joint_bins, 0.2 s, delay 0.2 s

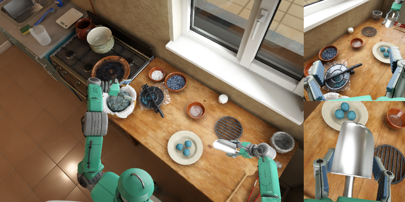R joints 101 41 70 69 147 71 -85, 606 -238 167, -11 68 -72, 99 16 0, 71. L joints 151 -4 -46 105 87 -89 64, 528 382 394, 58 -69 -43, -71 -69 13, 116. Torso joints 358. Base. Camera 106 -220 1556, 32 35 -88, 58 -81 -11

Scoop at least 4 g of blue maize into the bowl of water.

145 122 115 140 111 115 163 135 128 128 128 128 128 128 128 255 128 128 128 128
